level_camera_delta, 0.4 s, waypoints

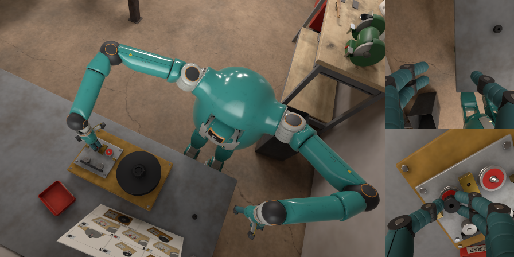R -332 1002 374, 1 100 0, 65 0 -76, 15, tips 0 -16 145, 12 15 146, -12 17 146. L 344 888 45, -1 100 -1, -87 0 49, 62, tips 0 40 146, 12 -39 146, -12 -39 147. Base. Camera 1103, 13 89 43, 99 -14 0

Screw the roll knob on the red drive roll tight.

R500499498501603500485t500523488i500483493m500481492 L500500500500500500501t500500500i500500500m500499500 B500500500
